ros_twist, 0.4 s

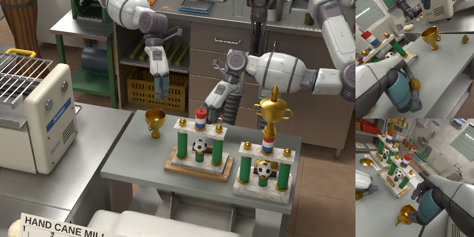R 578 -269 205, 0 -1 -100, 94 34 0, 38, tips 21 28 153, 34 87 155, 9 87 154. L 497 -77 49, 0 0 -100, -94 34 0, 20, tips 24 -29 133, 26 -86 135, 9 -54 82. Base. Camera 2157 236 1273, -78 -22 -58, -27 96 0

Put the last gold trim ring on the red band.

right_twist: {linear: {x: 0.000, y: 0.000, z: 0.000}, angular: {x: 0.00, y: 0.00, z: 0.00}}
right_gripper: {position: 0.038}
right_thumb: {thumb_x: 0.000, thumb_y: 0.000, thumb_z: 0.000}
right_index: {index_x: 0.000, index_y: 0.000, index_z: 0.000}
right_middle: {middle_x: 0.000, middle_y: 0.000, middle_z: 0.000}
left_twist: {linear: {x: 0.105, y: -0.004, z: 0.202}, angular: {x: 0.00, y: 0.00, z: 0.00}}
left_gripper: {position: 0.005}
left_thumb: {thumb_x: 0.000, thumb_y: 0.000, thumb_z: 0.000}
left_index: {index_x: 0.000, index_y: 0.000, index_z: 0.000}
left_middle: {middle_x: 0.000, middle_y: -0.001, middle_z: -0.004}
cmd_vel: {linear: {x: 0.000, y: 0.000}, angular: {z: 0.000}}
